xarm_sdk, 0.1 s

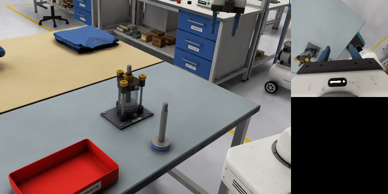R 488 14 309, -1 -1 -100, -57 -82 1, 62. Camera -327 716 611, 77 -39 -50, -41 -91 7
arm.set_servo_cartesian([488.1, 13.8, 309.4, 179.5, 0.0, -34.8])
arm.set_gripper_position(482)

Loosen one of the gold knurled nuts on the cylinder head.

arm.set_servo_cartesian([485.1, 80.7, 318.2, 179.8, 0.4, -54.3])
arm.set_gripper_position(273)
